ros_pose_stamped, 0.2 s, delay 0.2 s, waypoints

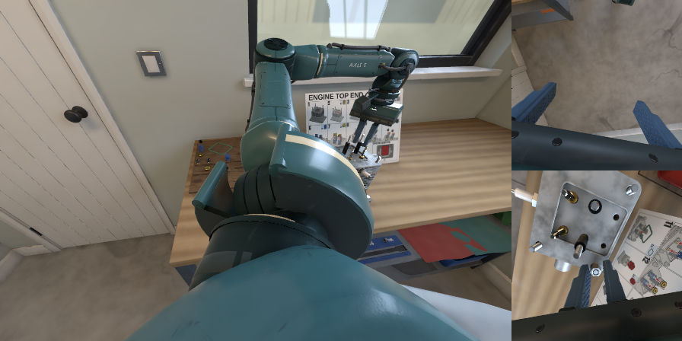R -175 -621 178, 1 0 -100, 84 -54 1, 19. L 488 53 224, 0 0 -100, 0 100 0, 110. Base. Head -77 40. Camera 48 -83 454, 17 -75 -64, -98 -22 0
right_pose: {position: {x: -0.1750, y: -0.6213, z: 0.1784}, orientation: {x: 0.877, y: 0.480, z: 0.004, w: 0.002}}
right_gripper: {position: 0.0191}
left_pose: {position: {x: 0.4882, y: 0.0526, z: 0.2240}, orientation: {x: 0.000, y: -1.000, z: 0.000, w: 0.000}}
left_gripper: {position: 0.1100}
base: {forward: 0.0000, left: 0.0000, turn_left: 0.000}
head: {pan: -1.351, tilt: 0.697}

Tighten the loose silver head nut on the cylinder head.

right_pose: {position: {x: -0.1748, y: -0.6212, z: 0.1783}, orientation: {x: 0.582, y: 0.813, z: 0.002, w: 0.004}}
left_pose: {position: {x: 0.4880, y: 0.0526, z: 0.2246}, orientation: {x: 0.000, y: -1.000, z: 0.000, w: 0.000}}
base: {forward: 0.0000, left: 0.0002, turn_left: 0.000}
head: {pan: -1.348, tilt: 0.697}
